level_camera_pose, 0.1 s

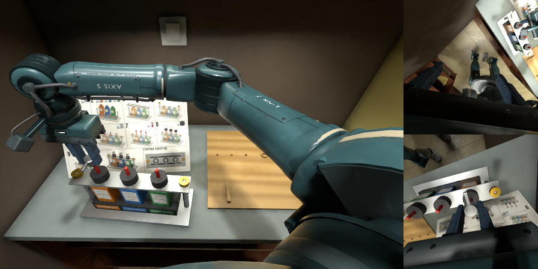R -270 345 302, 0 100 1, -99 0 10, 26. L -381 7 17, 0 100 0, 82 0 58, 110. Base. Head -35 41. Camera 549, 0 66 75, 100 0 0
R433586325500600501401500510026 L405502254500600500582500558110 B500500500 E500500

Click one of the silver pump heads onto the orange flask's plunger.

R433587326500600501401500511017 E501500
